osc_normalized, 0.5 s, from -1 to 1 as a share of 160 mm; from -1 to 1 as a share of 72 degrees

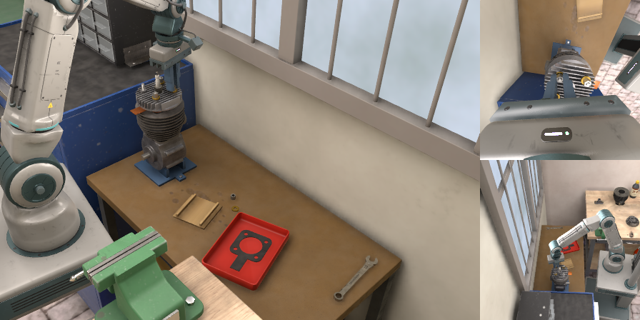R 480 182 278, 0 1 -100, -92 -40 -1, 12. Base. Camera -39 -881 943, 45 65 -61, 83 -56 2

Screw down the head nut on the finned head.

[0.004, -0.003, -0.001, -0.001, 0.014, -0.729, 1.00, 0.000, 0.000, 0.000]
